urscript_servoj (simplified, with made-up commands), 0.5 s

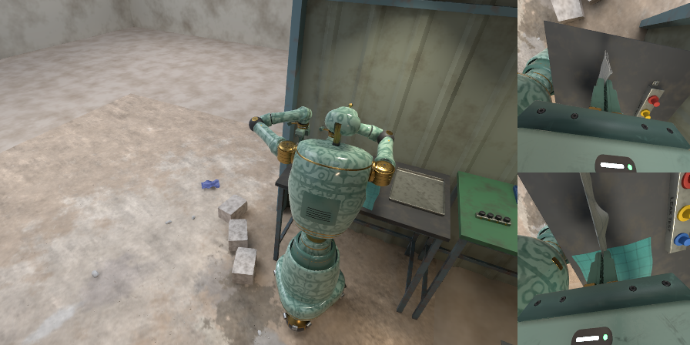R joints 105 4 -77 106 -128 127 -24, 375 47 199, 0 0 -100, 99 -14 0, 3. L joints 107 58 -77 127 148 -127 17, 403 239 200, 0 -1 -100, 99 -14 0, 3. Torso joints 243. Base. Camera -1241 -95 1206, 75 28 -60, 36 -93 2
right: servoj([1.8403, 0.0772, -1.3453, 1.8489, -2.2336, 2.2129, -0.4218])
right: rq_move(249)
left: servoj([1.8656, 1.0179, -1.3462, 2.2230, 2.5772, -2.2181, 0.3053])
left: rq_move(249)
set_torso([0.243])
set_base([0.000, 0.000, 0.0000])

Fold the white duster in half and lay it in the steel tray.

right: servoj([1.8386, 0.0827, -1.3460, 1.8539, -2.2341, 2.2129, -0.4214])
right: rq_move(243)
left: servoj([1.8673, 1.0133, -1.3504, 2.2220, 2.5763, -2.2213, 0.3109])
left: rq_move(244)
set_base([-0.023, -0.098, -0.1051])
